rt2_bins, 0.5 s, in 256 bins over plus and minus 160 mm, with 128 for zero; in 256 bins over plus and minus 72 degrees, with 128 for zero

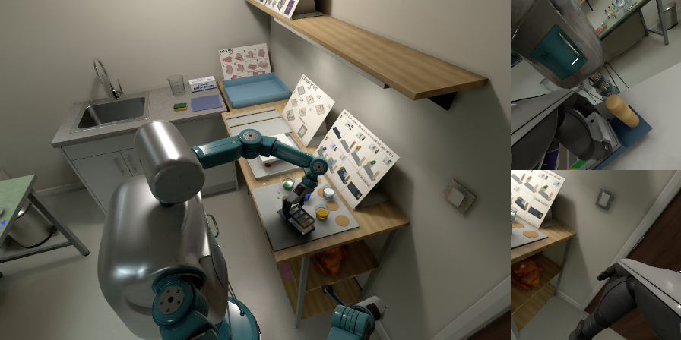R 495 -293 1027, 0 28 -96, 100 2 0, 71, tips 15 -12 123, 16 105 124, 6 43 74. L 469 136 988, 0 1 -100, 93 36 0, 50, tips 13 -15 124, 21 -79 125, 4 -80 125. Base. Camera 183 -503 1832, 16 73 -66, 96 -26 -6

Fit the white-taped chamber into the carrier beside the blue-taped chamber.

0 128 128 128 128 128 128 67 128 128 128 128 128 128 128 128 128 128 128 119 128 128 128 162 128 128 128 128 128 128 128 128 128 128 128 128
